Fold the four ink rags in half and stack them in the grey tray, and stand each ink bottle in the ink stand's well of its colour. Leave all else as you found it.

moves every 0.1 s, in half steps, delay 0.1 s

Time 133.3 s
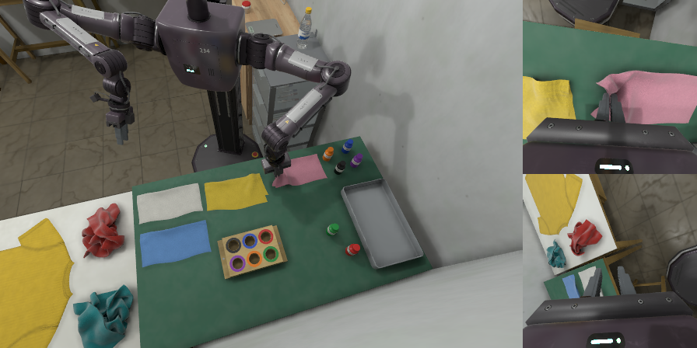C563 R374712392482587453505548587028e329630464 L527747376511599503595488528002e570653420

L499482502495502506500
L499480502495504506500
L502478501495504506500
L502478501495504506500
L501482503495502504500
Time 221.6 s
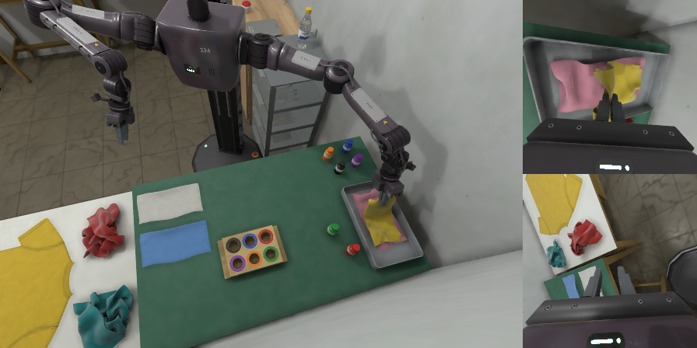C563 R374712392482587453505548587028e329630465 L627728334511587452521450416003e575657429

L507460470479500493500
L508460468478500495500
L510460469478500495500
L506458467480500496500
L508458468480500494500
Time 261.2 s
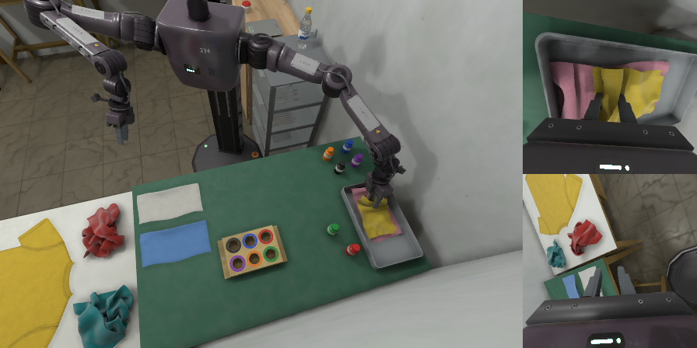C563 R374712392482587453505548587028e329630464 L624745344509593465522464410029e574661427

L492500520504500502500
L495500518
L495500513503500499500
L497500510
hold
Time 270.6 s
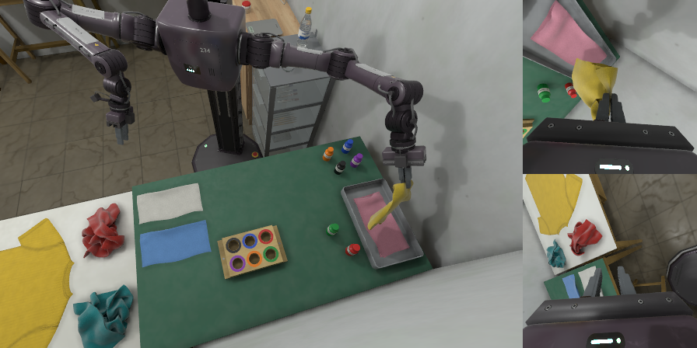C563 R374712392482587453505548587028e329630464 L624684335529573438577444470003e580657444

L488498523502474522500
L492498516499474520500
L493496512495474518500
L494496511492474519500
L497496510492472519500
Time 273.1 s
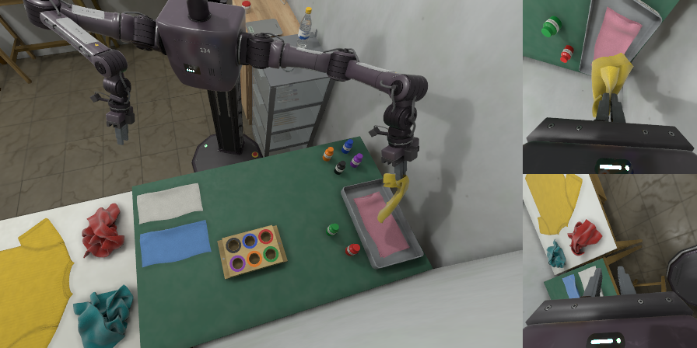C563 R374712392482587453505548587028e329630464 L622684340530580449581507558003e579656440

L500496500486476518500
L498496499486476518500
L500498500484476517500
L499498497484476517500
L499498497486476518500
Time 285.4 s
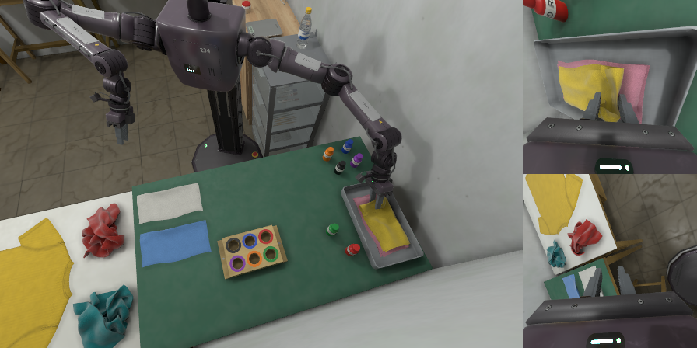C563 R374712392482587453505548587028e329630464 L625742340512587452485550585032e577669437

Le494530495
Le492532494
L496496503e492528494
Le492526494
Le492524494
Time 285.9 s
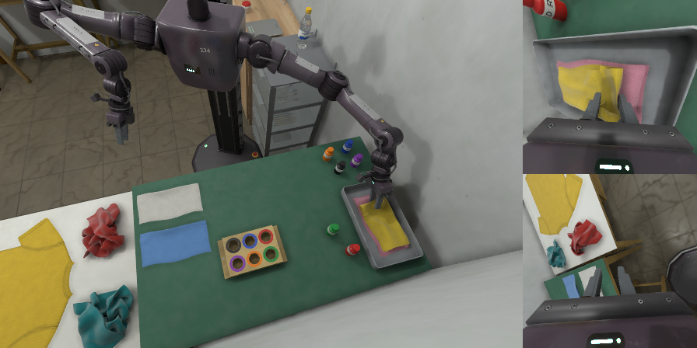C563 R374712392482587453505548587028e329630464 L625742340512587452485550585032e576676436

Le490526493
L496496503e488530489
Le488528489
Le487526491
Le485528490
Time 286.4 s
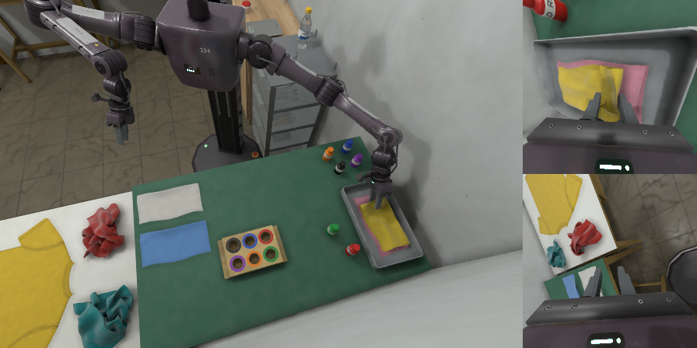C563 R374712392482587453505548587028e329630464 L625742340512587451485550585032e573684435

Le484528487
Le484526487
Le484524487
Le482526486
Le479526484
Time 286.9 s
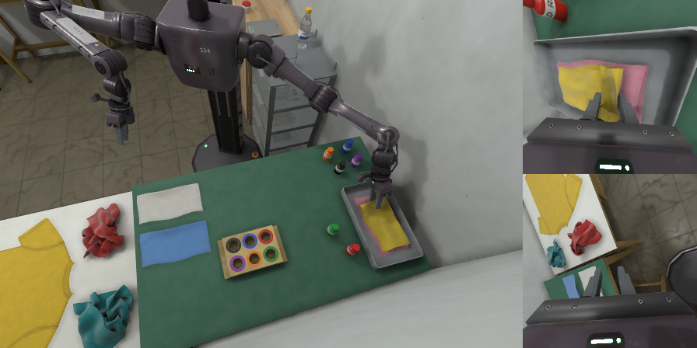C563 R374712392482587453505548587028e329630465 L625742340512587451485550585032e569691432

Le479526484
Le477524483
Le477524483
Le475522483
L499496502e474522482
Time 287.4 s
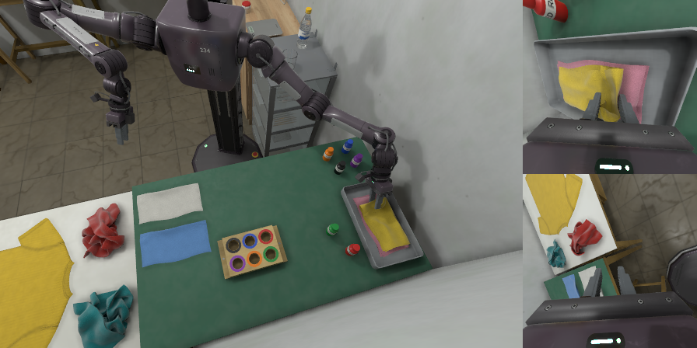C563 R374712392482587453505548587028e329630464 L625742340512587451485550585032e562698428

Le474522482
L497498501500500500513e475518483
L499496497e487504486
L500494491
L501492489
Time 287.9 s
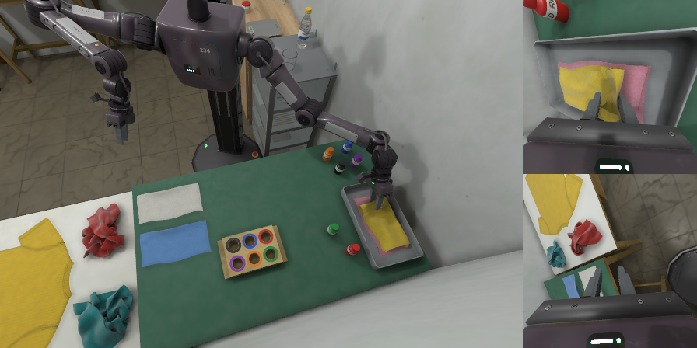C563 R374712392482587453505548587028e329630464 L625741339512587451485550585032e558701424

L502492492
L501494498
hold
L496496507
L495492513
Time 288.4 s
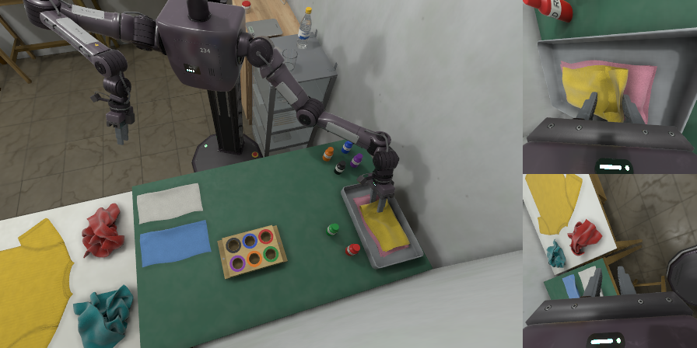C563 R374712392482587453505548587028e329630464 L625741338512587452485550585045e558700424

L492488519
L492488523
L491488525
L491486527
L492486528
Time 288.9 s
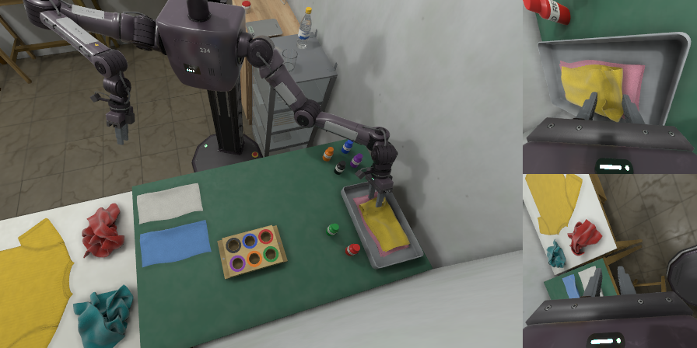C563 R374712392482587453505548587028e329630464 L624738344512587451485550585045e556704425

L493488526
L492484523
L492480523
L493472521
L495462518
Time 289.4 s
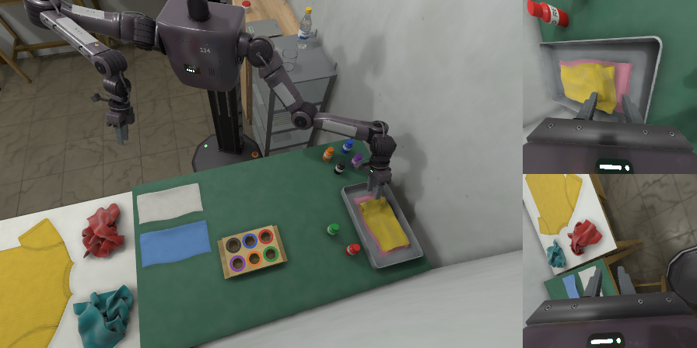C563 R374712392482587453505548587028e329630464 L622733350512587451485550585045e553706424

L496456516e483490468
L495456513e478490464
L494464511500500500500e484490471
L497474510e489492483
L497486505
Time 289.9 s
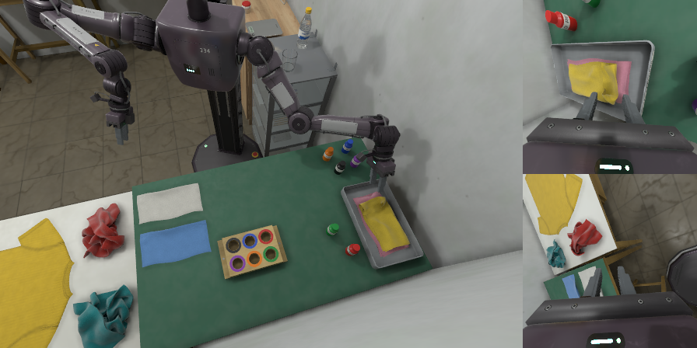C563 R374712392482587453505548587028e329630464 L621724353512587451485550585045e548703416

L498494504
hold
hold
L499496502501518489500
L499496502505538478500e502500501
L498496504508558468500e498502499
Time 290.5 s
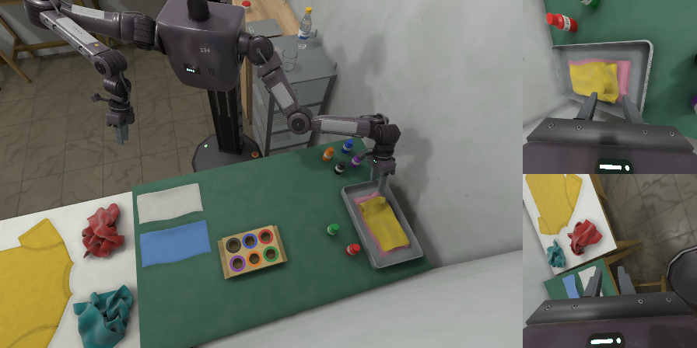C563 R374712392482587453505548587028e329630464 L622723353512586451496550587045e548703416

L496498503510574460500e500500500
L498496504511580454500e502500501
L498496504511582454500e501504503
L499496502511582454500e502500501
L497498501511582454500e503500504
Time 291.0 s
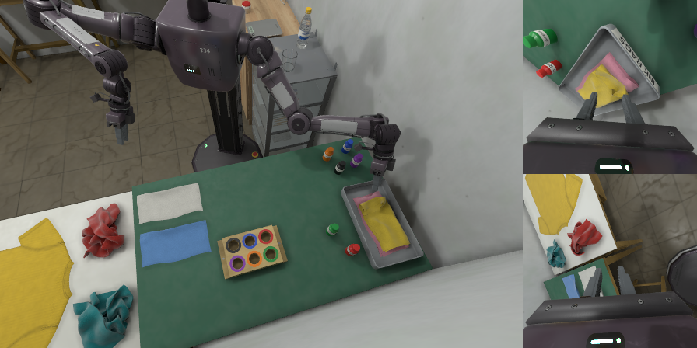C563 R374712392482587453505548587028e329630464 L622723353512586451570528566045e548702415

L498498504512582452500e504500505
L498498504512582452500e509496505
L498496504513582455500e510494503
L496496503512578456500e502498501
L497496501508564463500e497504501
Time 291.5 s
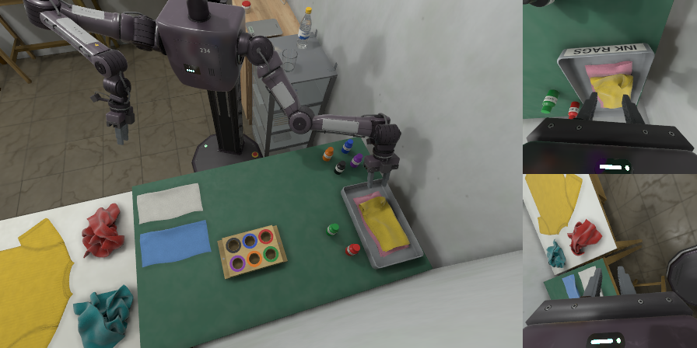C563 R374712392482587453505548587028e329630464 L622723353512587451599484495045e549702416

L499498502505546473500
L498498504503524486500e499502502
hold
hold
L498496504500500500500
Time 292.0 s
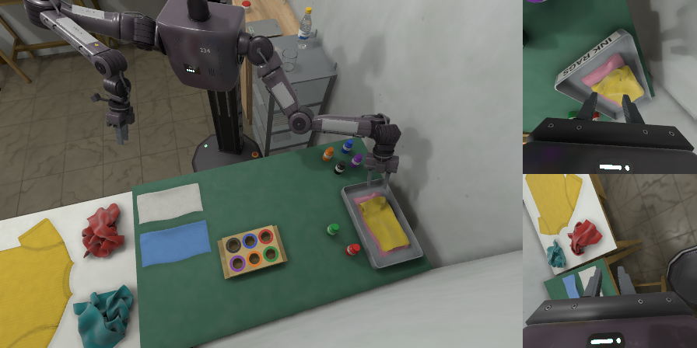C563 R374712392482587453505548587028e329630464 L621723353512587451589469467045e549702416

hold
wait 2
Le514494507
hold
hold
L497498501
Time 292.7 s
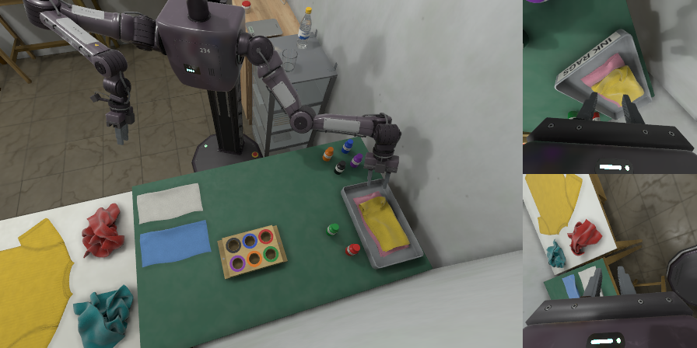C563 R374712392482587453505548587028e329630464 L622723353512587451589469467045e551701416

hold
hold
hold
L499498502500506496500
L499498497502514492500
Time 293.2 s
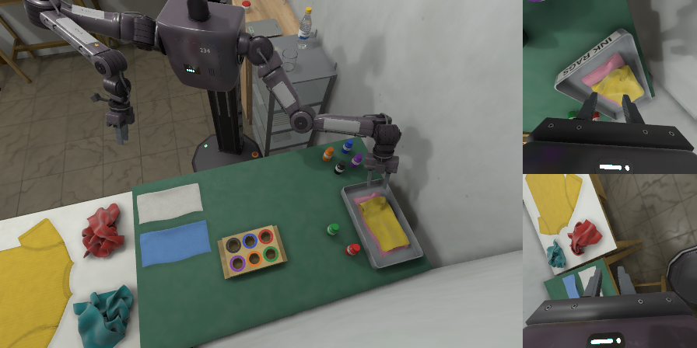C563 R374712392482587453505548587028e329630464 L622723352512586451588468465045e551701417

L499500493503522486500
L500502491503528481500e507506513
L502502492503530481500e502506510
L501502489503530481500e504504509
L501500489504530480500e508502511
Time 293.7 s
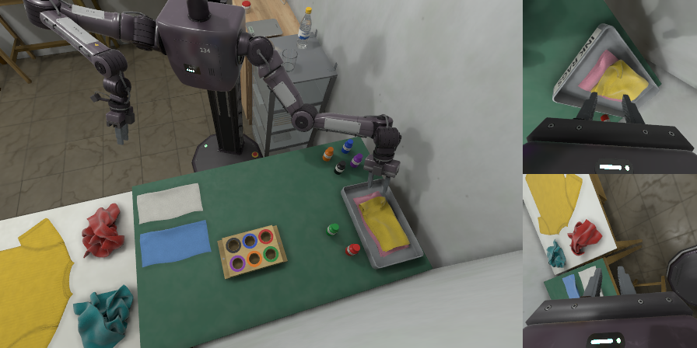C563 R374712392482587453505548587028e329630464 L622725349513586451570457444045e553702419

L500500491504530480500e511500513
L500500491503530481500
L501502489503530481500
L501502489503530481500
L501500489503530481500
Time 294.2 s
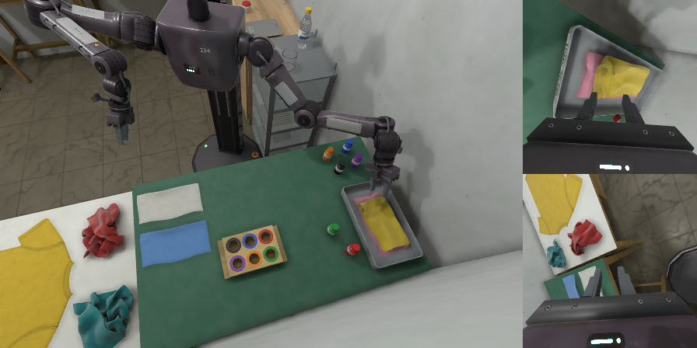C563 R374712392482587453505548587028e329630464 L623726346515585450542449425045e557701423

L501500489504530480500
L501502489504530480500
L498502490503530481500
L500500491503530481500
L500502491503530481500
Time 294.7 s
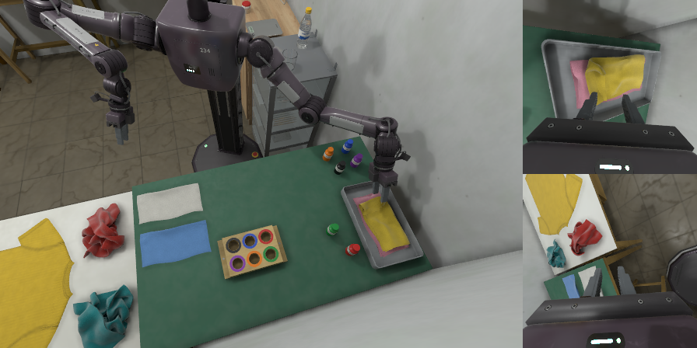C563 R374712392482587453505548587028e329630464 L624727342516585449508447415045e561699427

L500502491503530481500
L501502489505530482500
L501502489506528480497
L500502491506528480500
L499502493506530480500
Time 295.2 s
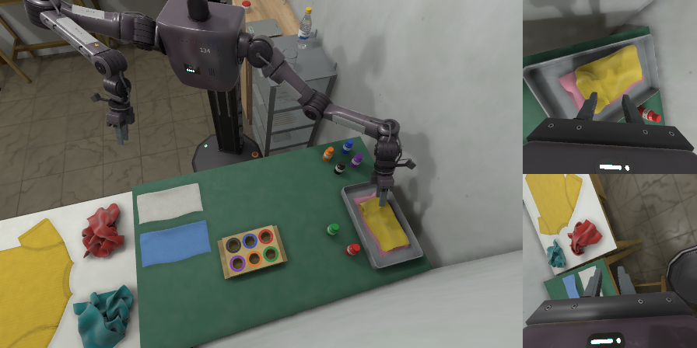C563 R374712392482587453505548587028e329630464 L624728338517584449475453415042e565695429

L500502491506530480500
L500502491506530480496
L500502491506530480500
L499502493505530482500e503490495
L499502493507528483500
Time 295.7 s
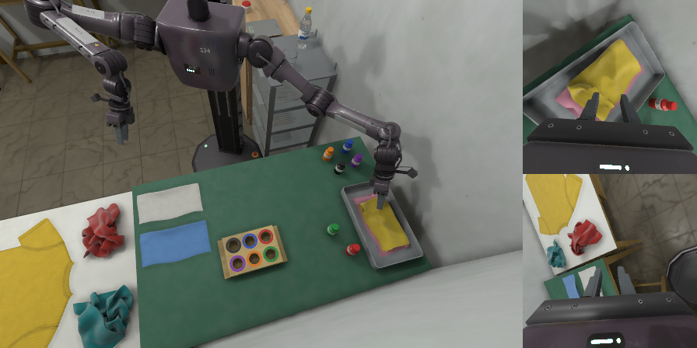C563 R374712392482587453505548587028e329630464 L625730335517584449444466425038e567692429

L500504491508528481496
L500502491506530480500
L499504493506530480500
L499502493506528480500
L498502490506530480497
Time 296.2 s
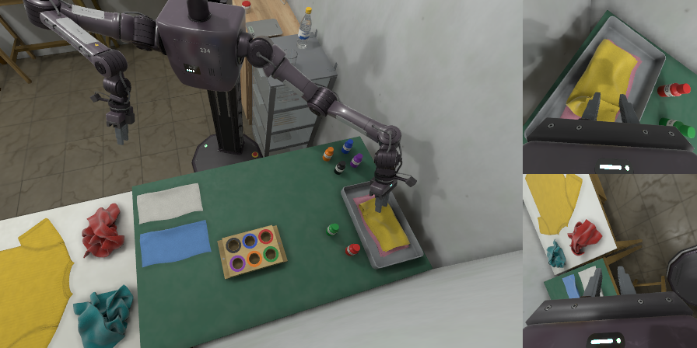C563 R374712392482587453505548587028e329630464 L625732332519584449420483442034e568688428

L500502491506530480500
L499504493508530481500
L499504493506530480500
L499502493506528480497
L498502495506522485500
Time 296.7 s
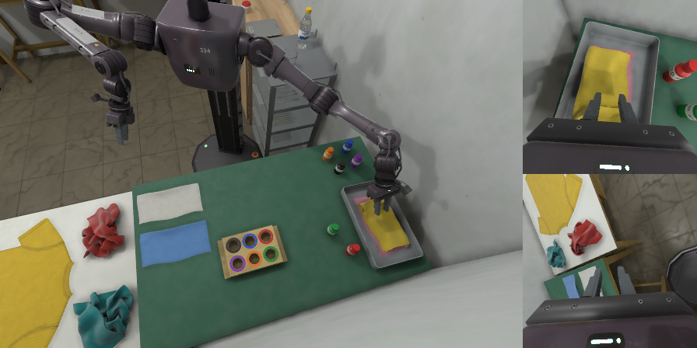C563 R374712392482587453505548587028e329630464 L626733329520584449405503467028e568685426

L499500497503516490500
L498498499501508494500
hold
L498498504500500500500
hold
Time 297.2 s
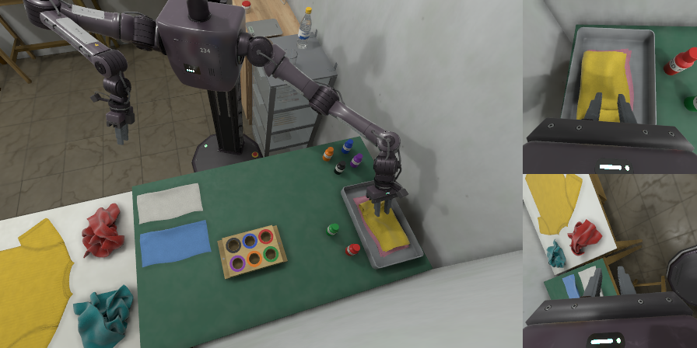C563 R374712392482587453505548587028e329630465 L626734328520584449404508475028e568684425

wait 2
L496496503
Le505484498
Le509474500
Le509474500
Le507478499
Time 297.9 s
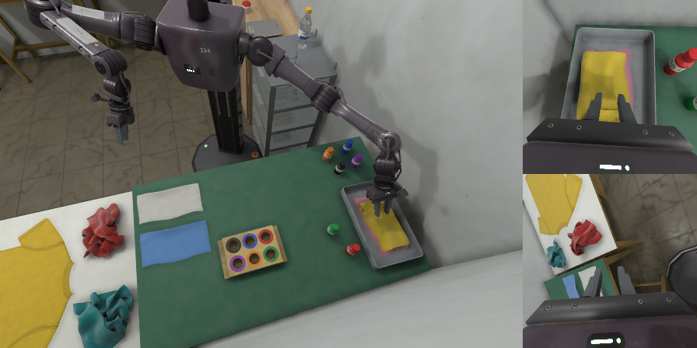C563 R374712392482587453505548587028e329630464 L626734328520584449404508475028e570680426

Le505480498
Le504480497
Le504480497
Le504482497
L497496505e504484497
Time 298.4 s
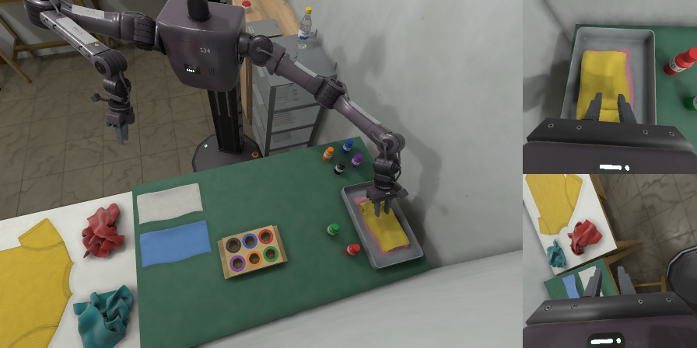C563 R374712392482587453505548587028e329630465 L626734328520584449404508475028e572674426

Le504482497
hold
Le502484496
hold
Le501488494
